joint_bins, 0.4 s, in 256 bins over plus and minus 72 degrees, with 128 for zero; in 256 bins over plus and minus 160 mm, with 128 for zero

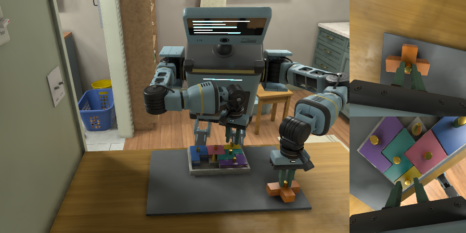R joints 118 5 -88 109 88 -93 121, 368 53 80, 0 0 -100, -31 -95 0, 28. L joints 130 35 -106 81 -81 81 -125, 600 226 71, 0 1 -100, 17 -99 -1, 14. Torso joints 348. Base. Camera 1399 -6 737, -87 -15 -47, -16 99 -3

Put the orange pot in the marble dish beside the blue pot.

135 134 138 129 138 120 125 65 136 126 132 130 133 137 150 1 128 128 128 128
